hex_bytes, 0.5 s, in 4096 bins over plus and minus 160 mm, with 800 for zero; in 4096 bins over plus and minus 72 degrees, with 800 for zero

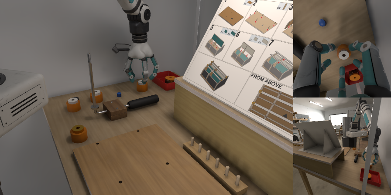R -25 391 959, 2 100 1, 81 -2 59, 68, tips 0 -42 147, 39 -13 146, 25 34 146, -24 34 147, -39 -13 146. Base. Camera 455, 0 45 89, 100 0 0

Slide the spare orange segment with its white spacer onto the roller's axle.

7D476A7E47D280D76757580075E80289F7CE8028608848027A08858017627CD802800800800
